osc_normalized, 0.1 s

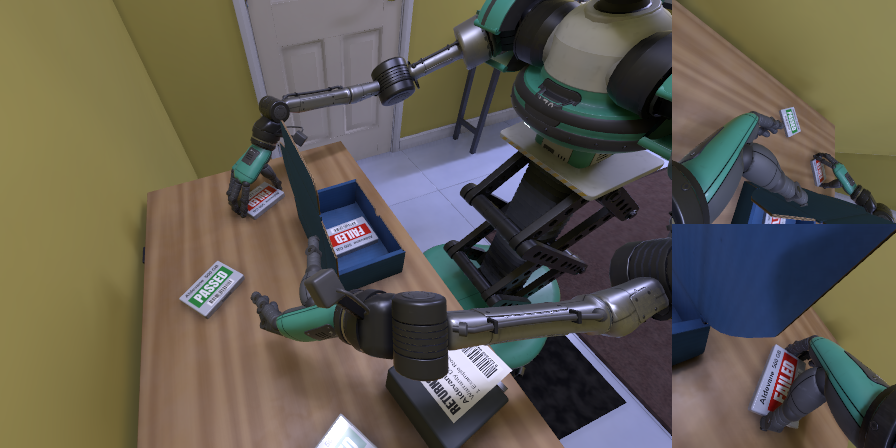R 722 -204 13, 2 0 -100, 89 46 1, 96, tips 16 -13 122, 21 105 124, 4 105 125, -13 105 121, -28 98 106. L 718 152 174, 2 -98 -22, -82 -14 56, 96, tips 15 12 123, 21 -106 124, 4 -106 125, -13 -107 122, -28 -104 102. Base. Camera 721 427 552, -20 -65 -73, -93 35 -6

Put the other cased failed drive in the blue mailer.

[-0.063, -0.063, 0.056, 0.000, 0.000, 0.000, -0.83, 0.000, 0.000, 0.000, 0.000, 0.000, 0.000, 0.000, 0.000, 0.000, 0.000, 0.000, 0.000, 0.000, 0.000, 0.000, 0.000, 0.000, 0.000, 0.000, 0.000, 0.000, -1.00, 0.000, 0.000, 0.000, 0.000, 0.000, 0.000, 0.000, 0.000, 0.000, 0.000, 0.000, 0.000, 0.000, 0.000, 0.000, 0.000, 0.000, 0.000]
